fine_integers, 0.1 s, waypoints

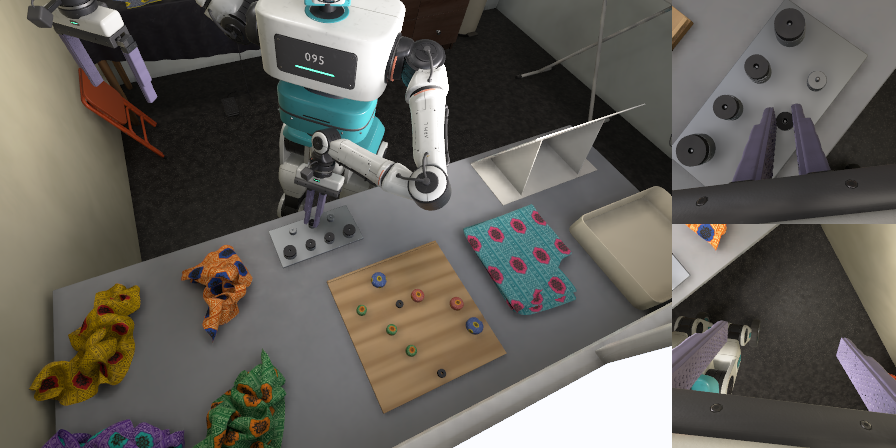R 384 -356 425, 0 0 -100, 0 -100 0, 128. L 334 62 40, 41 -1 -91, -2 -100 0, 19. Base. Camera 858 283 954, -50 -14 -85, -34 94 5
38444,-35586,42459,31416,-11,11,12800,33374,6174,3990,30686,-374,6509,1915,0,0,0

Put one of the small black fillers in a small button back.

38457,-35631,42429,31416,-10,-1,12800,33355,6194,3727,30724,-227,6431,2915,3,-2,1
